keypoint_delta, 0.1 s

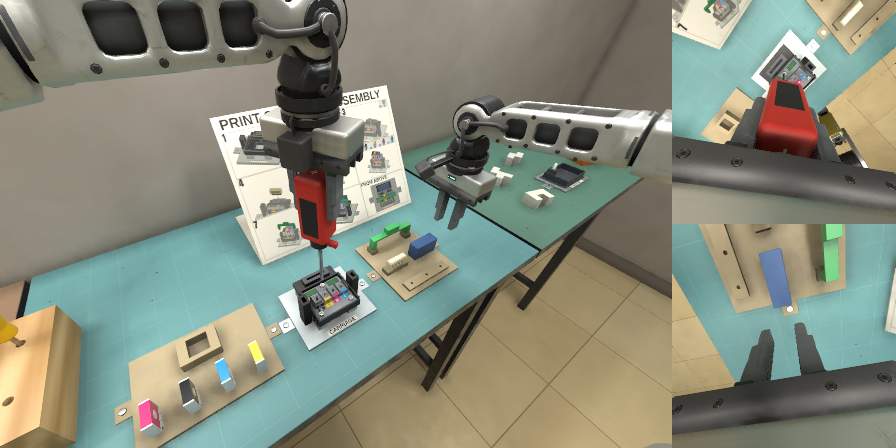R 231 373 455, 1 100 0, -54 0 84, 25. L -26 232 313, 1 100 2, 88 0 -47, 42. Base. Camera 453, 0 65 76, 100 0 0

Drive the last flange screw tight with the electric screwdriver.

R500500500 L500502501491500503509500493 B500500500
